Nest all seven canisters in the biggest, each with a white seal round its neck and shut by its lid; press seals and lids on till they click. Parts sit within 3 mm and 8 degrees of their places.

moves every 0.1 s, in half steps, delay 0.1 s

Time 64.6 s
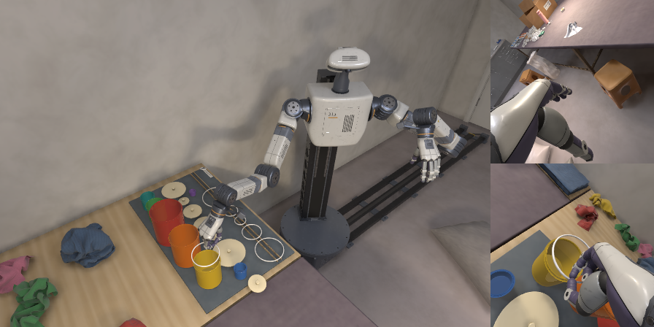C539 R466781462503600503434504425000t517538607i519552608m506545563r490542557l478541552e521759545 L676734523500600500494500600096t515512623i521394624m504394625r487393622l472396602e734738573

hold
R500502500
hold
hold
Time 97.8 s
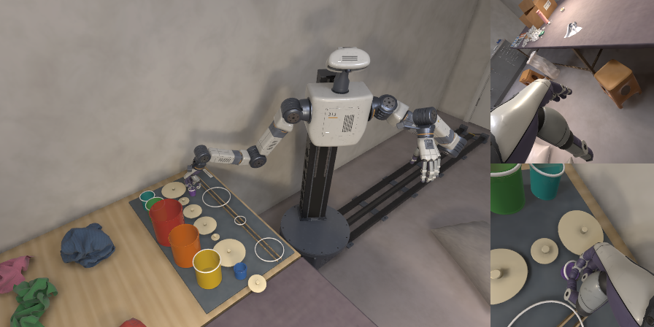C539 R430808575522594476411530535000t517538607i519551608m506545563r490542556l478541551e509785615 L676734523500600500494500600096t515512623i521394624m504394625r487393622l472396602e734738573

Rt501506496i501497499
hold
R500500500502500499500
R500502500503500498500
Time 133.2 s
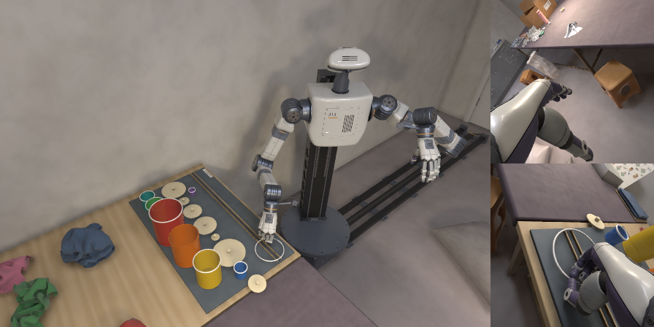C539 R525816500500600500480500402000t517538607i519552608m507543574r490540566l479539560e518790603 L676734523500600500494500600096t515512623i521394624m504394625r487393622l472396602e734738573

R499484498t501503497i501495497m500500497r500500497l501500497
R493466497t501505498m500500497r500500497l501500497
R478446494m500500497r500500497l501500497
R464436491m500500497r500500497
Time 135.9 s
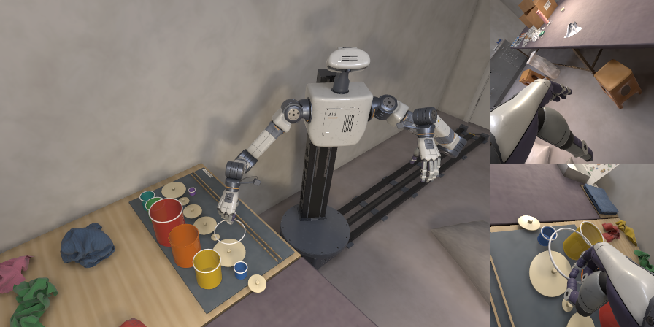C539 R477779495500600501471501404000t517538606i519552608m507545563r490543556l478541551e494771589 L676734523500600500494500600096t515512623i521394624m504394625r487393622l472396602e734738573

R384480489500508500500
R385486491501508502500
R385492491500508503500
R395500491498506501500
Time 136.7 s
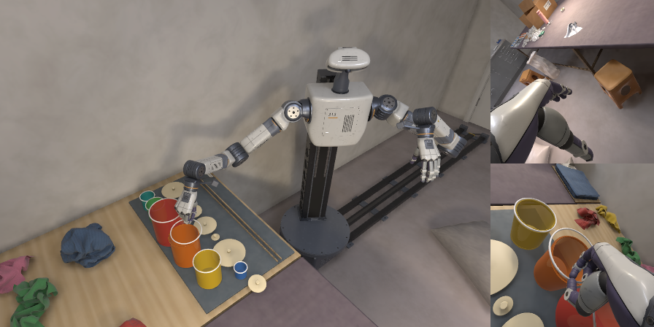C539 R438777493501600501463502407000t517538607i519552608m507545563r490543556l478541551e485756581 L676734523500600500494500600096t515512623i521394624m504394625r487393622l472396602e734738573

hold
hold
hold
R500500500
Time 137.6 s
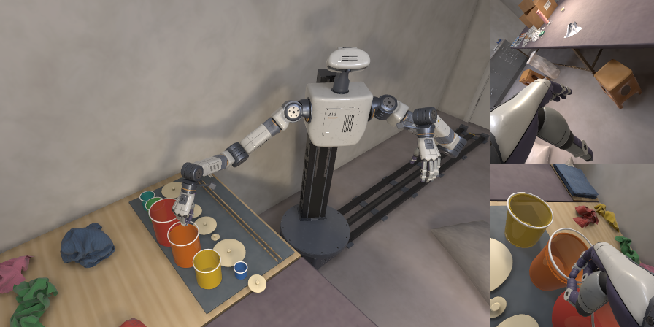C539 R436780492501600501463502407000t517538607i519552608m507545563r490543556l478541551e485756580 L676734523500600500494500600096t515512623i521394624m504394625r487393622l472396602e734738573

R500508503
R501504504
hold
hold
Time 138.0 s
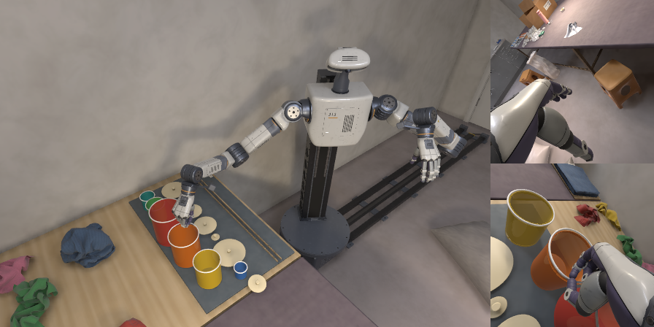C539 R436781493501600501463501407000t517538607i519552608m507545563r490543556l478541551e485756581 L676734523500600500494500600096t515512623i521394624m504394625r487393622l472396602e734738573

hold
Rt500502499i500498499
Rt500499500i500499500
Rt500498500i500502500
Rt500495500i499505500
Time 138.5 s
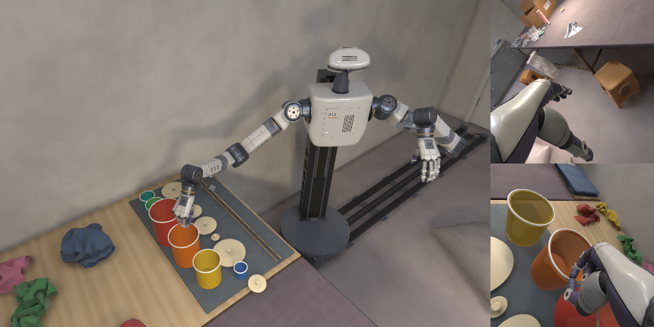C539 R436781493501600501463502407000t517538607i519552608m507545563r490543556l478541551e485756581 L676734523500600500494500600096t515512623i521394624m504394625r487393622l472396602e734738573

Rt500494501i499510500m500498503r500498504l500499503
Rt500496500m500499507r500499504
Rm499500508r500497504l501497504
Rm499500506r500498504l501499505
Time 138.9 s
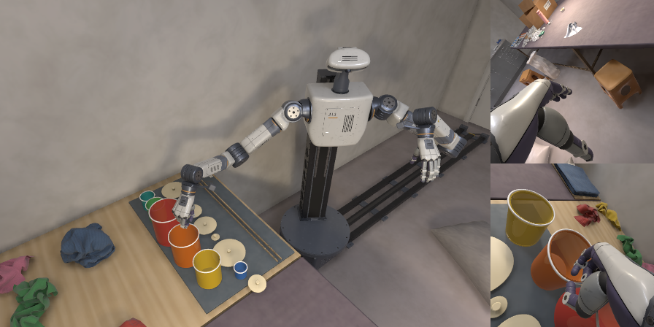C539 R436781493501600501463502407005t517532607i518561608m507543568r490541560l478540554e485756581 L676734523500600500494500600096t515512623i521394624m504394625r487393622l472396602e734738573

Rm500500504
Rr500500502
Rm500501502r500500502l500500502
Rl500500501
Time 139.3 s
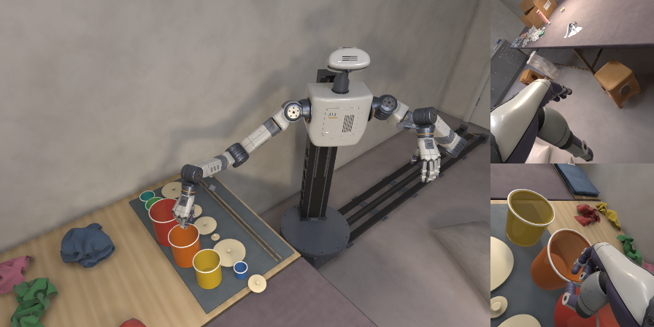C539 R436781493501600501463502407006t517532606i518562608m506544574r490539565l479539559e485756581 L676734523500600500494500600096t515512623i521394624m504394625r487393622l472396602e734738573

Rr500500502
R500498500r500501501
R500486500
R504470502
R524460510498500501500
R543462519
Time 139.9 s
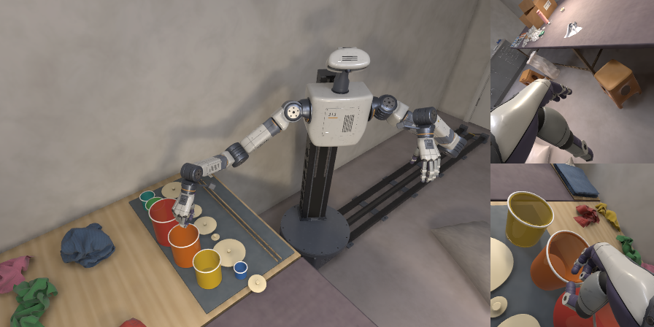C539 R437778493501600501463501407006t517532606i518562608m506544574r490540566l479539559e484756581 L676734523500600500494500600096t515512623i521394624m504394625r487393622l472396602e734738573

R546480519498500501500
R533494516
R517504507
hold
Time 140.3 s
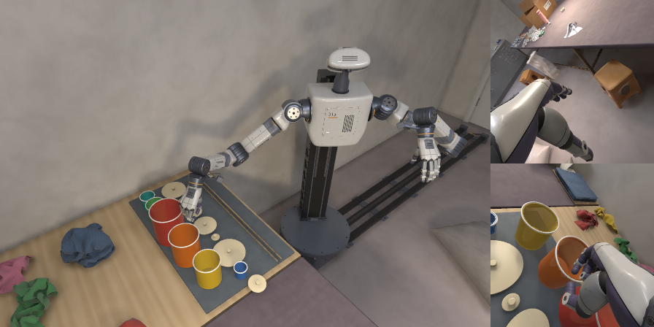C539 R445774496500600500463500407006t517532606i518562608m506544574r490540566l479539559e485760586 L676734523500600500494500600096t515512623i521394624m504394625r487393622l472396602e734738573

hold
hold
hold
hold
hold
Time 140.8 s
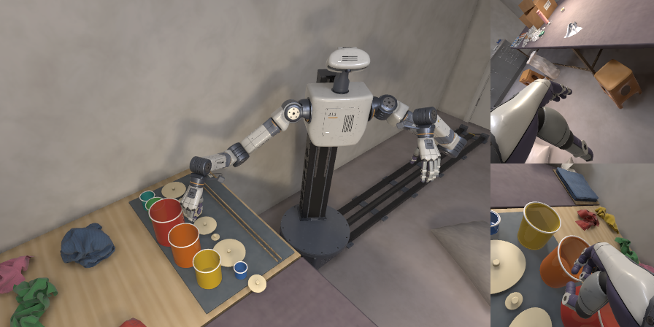C539 R445774496500600500463500407006t517532606i518562608m506544574r490540566l479539559e485760586 L676734523500600500494500600096t515512623i521394624m504394625r487393622l472396602e734738573

Rt501497504i499505506m500500504
Rt501485514i498518515m499502520
Rt500472517i503533516m498523541
Rt499464511i505534508m497555543
Rt498473503i505520501m501552526
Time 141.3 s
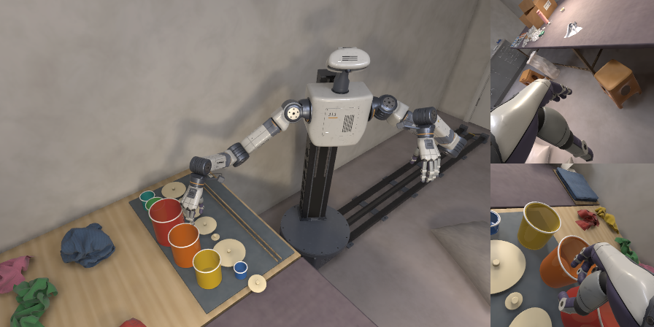C539 R445774496500600500463500407064t518503624i520596626m504568618r490540566l479539559e485760586 L676734523500600500494500600096t515512623i521394624m504394625r487393622l472396602e734738573

Rt498486499i504509498m502537507
Rt498494499m502516500
Rm501507500
hold
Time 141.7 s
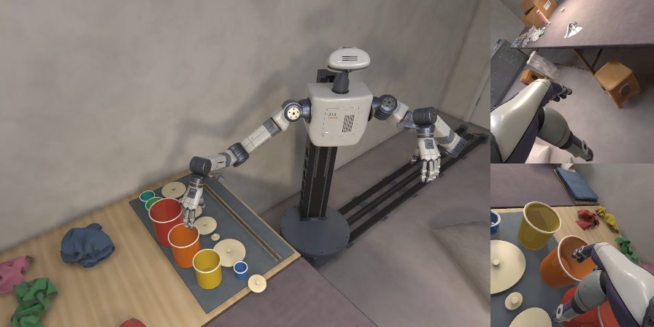C539 R445774496500600500463500407096t515488623i524605624m506606625r490540566l479539559e485760586 L676734523500600500494500600096t515512623i521394624m504394625r487393622l472396602e734738573

Ri500501500
hold
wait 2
R508490504t500513501i500492501m500492500
R519486509t500516501i500488501m500488500
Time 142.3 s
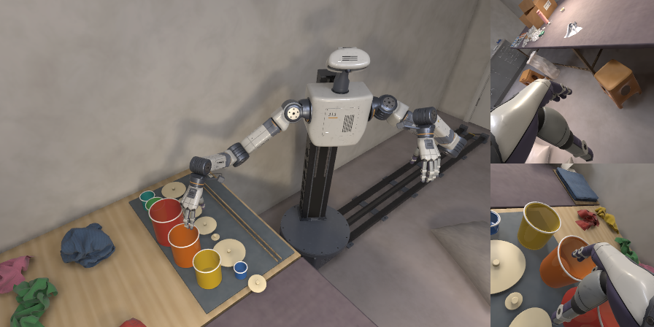C539 R445774496500600500463500407096t515492624i523603625m506604625r490540566l479539559e485760586 L676734523500600500494500600096t515512623i521394624m504394625r487393622l472396602e734738573

R543496519t500514500i500487500m500488500
R563520526500502500500t500512500i500488500m500488500
R570540529500512500500t500515500i500488500m500488500
R560554526500526500500t500515500i500487500m500488500
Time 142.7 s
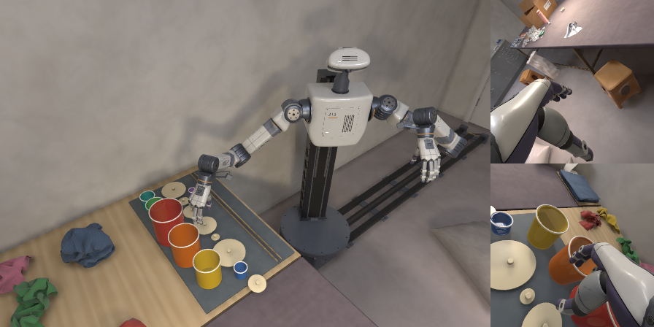C539 R456776501500600500460500408060t515511624i523586625m506587625r490540566l479539559e489767591 L676734523500600500494500600096t515512623i521394624m504394625r487393622l472396602e734738573

R539562516500532500500t500512500i500488500m500488500
R517570507500534500500t500509500i500488500m500488500
R504582502502532499500t500499500i500493500
R500588500502528499500t501509498i500495499m500495499r500500499l500500499
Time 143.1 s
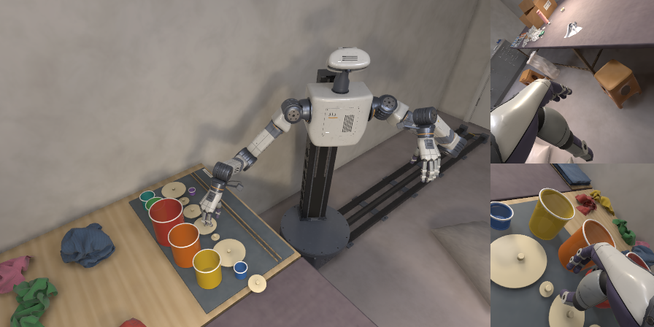C539 R461790503500600500440500420034t515523624i523571625m506572625r490540566l479539559e497776595 L676734523500600500494500600096t515512623i521394624m504394625r487393622l472396602e734738573

R500588500500518500500t500502500i500497500m500496500r500500501l501500500
R500578500t500502500r500500501
R500560500t501511497i499493499m500493498r500500499l500500499
R500542500t500499500i500499500m500499500r499500500l500500501
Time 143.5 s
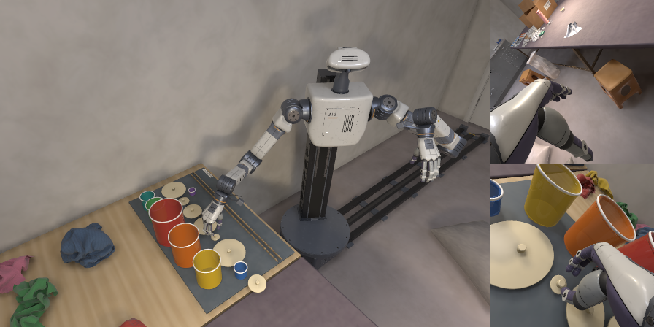C539 R462806503500600500434500425023t516529623i523566625m506567625r490540566l479539559e503780597 L676734523500600500494500600096t515512623i521394624m504394625r487393622l472396602e734738573

R500522500t501511498i500494499m500494499r500500498l500500499
Rt499494502i501503501m500502501r500500501l500500501
hold
hold
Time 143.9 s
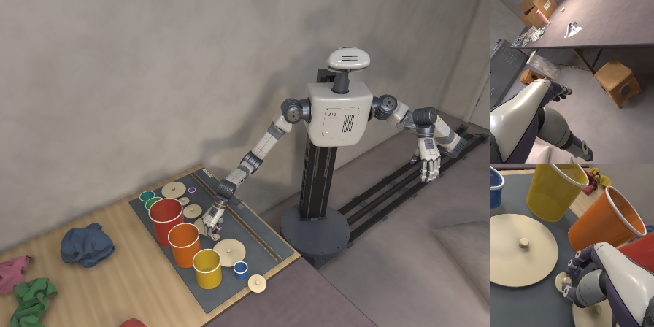C539 R462809503500600500434500425023t515528624i524566625m506566625r490540566l479539560e503781598 L676734523500600500494500600096t515512623i521394624m504394625r487393622l472396602e734738573

hold
hold
R500498500
hold
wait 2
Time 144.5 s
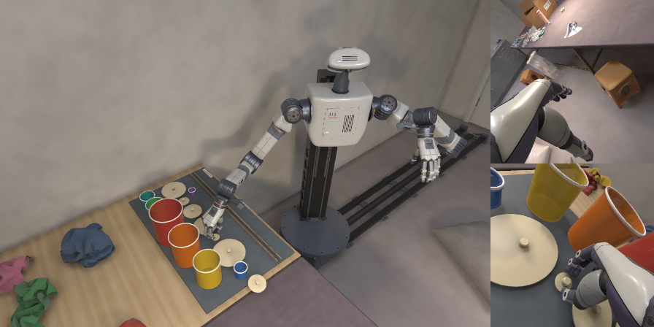C539 R462809503500600500434500425027t515526624i524568626m506568625r490540566l479539560e503781598 L676734523500600500494500600096t515512623i521394624m504394625r487393622l472396602e734738573

R500506500t500506500i500494500m500496500
R502512499
R503512500t500506500i500494500m500495500
R502506499t500505500i500494500m500495500
Rt500504500i500494500m500495500
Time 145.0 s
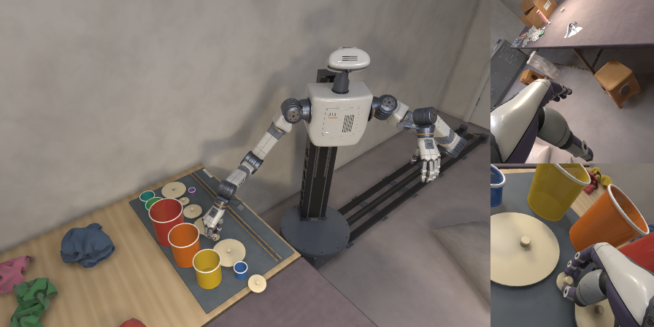C539 R462810503500600500434500425014t515532624i524561626m506563625r490540566l479539560e504781598 L676734523500600500494500600096t515512623i521394624m504394625r487393622l472396602e734738573

Rt500504500i500494500m500495500
Rt500500499i500493500m500501500
Rt501508497i499496498m500497498r500500499l500500499
Rt502517494i498493496m500493496r500500497l501500497
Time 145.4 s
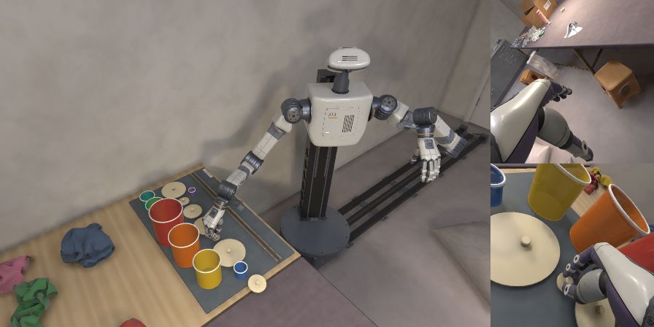C539 R462810503500600500434500425010t515533625i525555627m506560625r490540566l479539560e504781598 L676734523500600500494500600096t515512623i521394624m504394625r487393622l472396602e734738573

hold
Rr500500497l501501497
Rr500500497
Rr500500497l500500498
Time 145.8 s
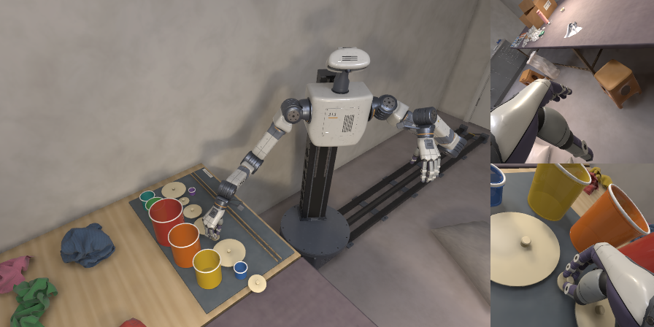C539 R462811503500600500434500425007t515536624i524556625m507559625r490540563l479540556e504781598 L676734523500600500494500600096t515512623i521394624m504394625r487393622l472396602e734738573

R498490501r500500497l500500498
R498472504
R490454520503502498500r500501497l500501498
R477444546505502494500
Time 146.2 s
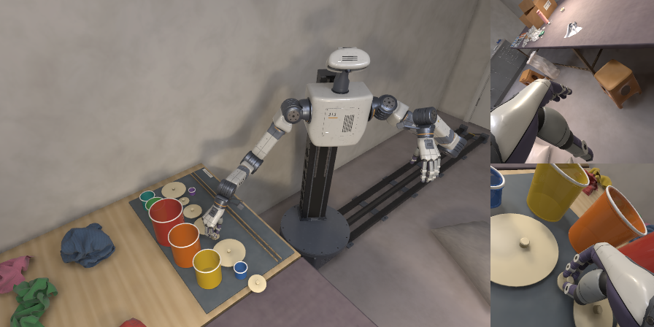C539 R461807503500600500434500425007t515536624i525556625m507559625r490540559l479540554e502780598 L676734523500600500494500600096t515512623i521394624m504394625r487393622l472396602e734738573

R461448572509502491500
R450462592509502489500t501515495i498493497r500501498l500501498
R446478603509504489500t501516495i498492497m499492497
R447488604507506490500t501517494r499501499
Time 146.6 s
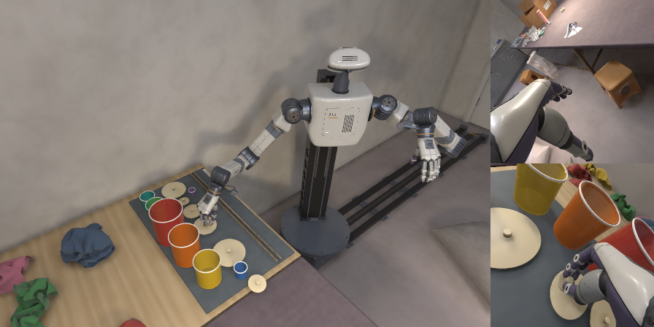C539 R454798519506600505433508427007t515536624i524556625m507559625r490541557l478541552e497777607 L676734523500600500495500600096t515512623i521394624m504394625r487393622l472396602e734738573

R447494604505508494500t502518494i497491497r499502499
R447496604503508498500t502518493i497490496m500490496
R447500604501508502500
R447504604497510507500
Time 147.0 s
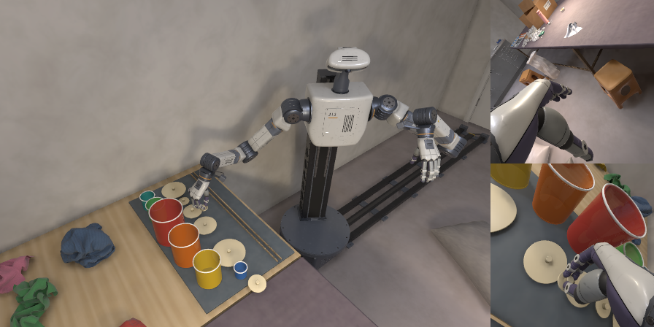C539 R445796538510599507430512430006t516537624i524556625m506560625r490543556l478542551e497777616 L676734523500600500494500600096t515512623i521394624m504394625r487393622l472396602e734738573

R446506607494512509500t501515495i498492497m499491496
R449508608493510510500t501513495m499492496
R452508601491508511500t501512496i498493498m500492497
R456510593493508510500m500493497
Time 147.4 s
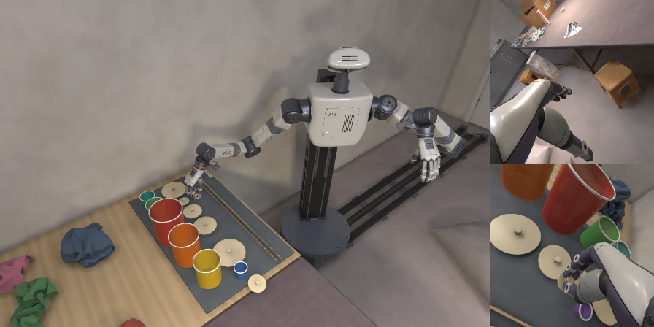C539 R433798562505600502424505435006t516536624i524555625m506559625r490543556l478542551e504778632 L676734523500600500494500600096t515512623i521394624m504394625r487393622l472396602e734738573

R463510578494506509500i498493497
R474510556
R484510533500502503500
R492506513500502500500
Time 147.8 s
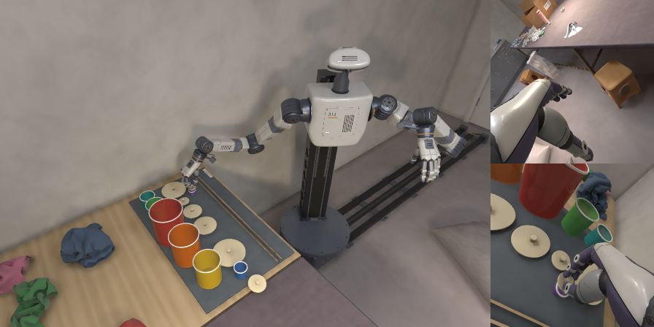C539 R426799576500600498422499438006t516536624i524556625m506560625r490543556l478542551e507779637 L676734523500600500494500600096t515512623i521394624m504394625r487393622l472396602e734738573

hold
hold
hold
R502508499
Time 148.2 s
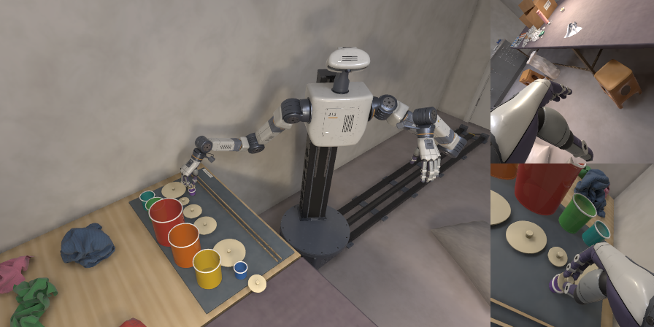C539 R425800578500600498421499438006t516536624i524556625m506560625r490543556l478542551e508779638 L676734523500600500494500600096t515512623i521394624m504394625r487393622l472396602e734738573

R502518496497498500500t500513496
R502524496
R500520497
R500512500
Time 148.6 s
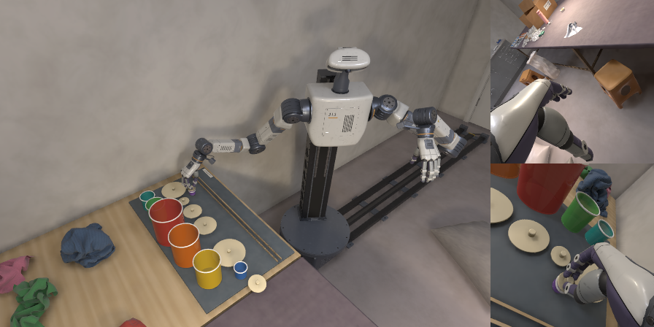C539 R426803577500600497422498438006t515536624i524556625m506560625r490543556l478542551e509779637 L676734523500600500494500600096t515512623i521394624m504394625r487393622l472396602e734738573

hold
hold
hold
R500508500
R500516500
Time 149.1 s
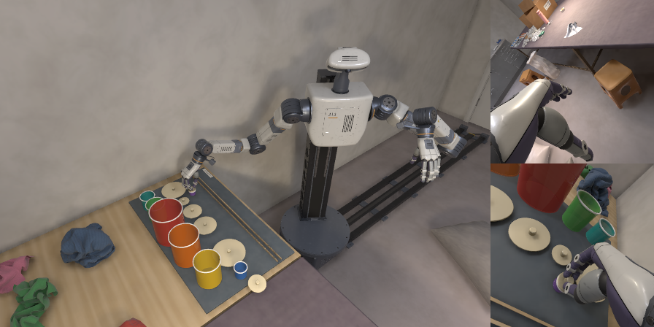C539 R426804577500600497422498438006t515536624i524556625m506560625r490543556l478542551e509780637 L676734523500600500494500600096t515512623i521394624m504394625r487393622l472396602e734738573

R500524500
R501530502t500515495m500492497
R500536503500500497500t500518493i498492497m500491496
R500542503t502520492i498490496
